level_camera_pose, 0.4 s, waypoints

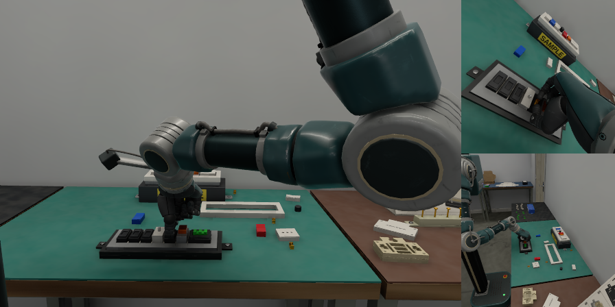R -109 282 590, -1 100 0, -1 0 100, 4, tips 17 32 107, 18 59 108, 6 45 64, -10 42 58, -22 41 52. Base. Camera 309, 0 19 98, 100 -2 0
R473570398499600500499500600004t500500500i500500500m500500500r500500500l500500500 B500500500

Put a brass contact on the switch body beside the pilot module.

R473570397499600500499500600010t500496500i500504500r500499500
